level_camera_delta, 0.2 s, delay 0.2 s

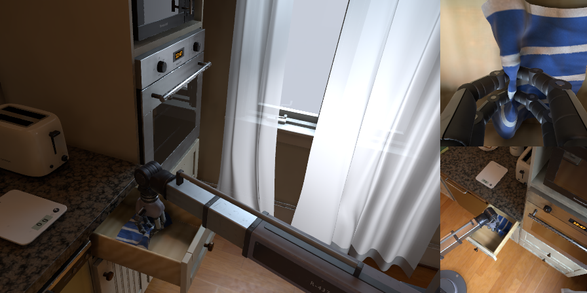R -177 882 853, 0 100 0, -96 0 28, 0, tips 18 -6 146, 18 9 146, -18 7 146, -18 -9 146. Camera 1649, 4 52 86, 100 -8 0

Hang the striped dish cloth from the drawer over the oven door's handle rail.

R500452500t500529480i500458469m500459468r500541470
